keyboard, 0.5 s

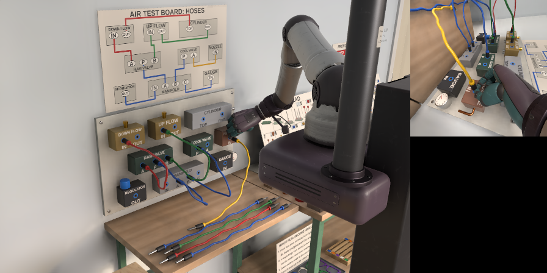R 102 551 1478, -48 69 55, -75 0 -66, 0, tips 15 43 120, 17 53 121, 7 44 72, -10 40 63, -21 40 57. Base. Camera 1604, 0 35 94, 100 0 0

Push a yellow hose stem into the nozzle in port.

> d7 f1 s11 thumb -3 -27 15 index -5 23 15 middle 0 0 -5 ring 0 0 -5 little 0 1 -3
